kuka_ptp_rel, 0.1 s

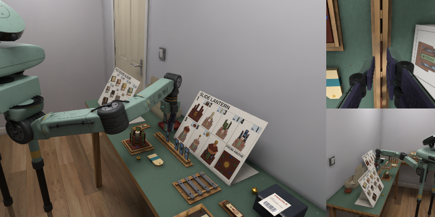R joints 7 103 -84 72 -79 100 -62, 747 304 927, -1 0 -100, 78 62 -1, 16. Torso joints 598. Base. Camera 829 -654 1438, -11 91 -39, 99 15 6

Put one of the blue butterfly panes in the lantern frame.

PTP_REL {A1 0.17, A2 -0.38, A3 -0.26, A4 0.38, A5 -0.22, A6 -0.43, A7 0.02}
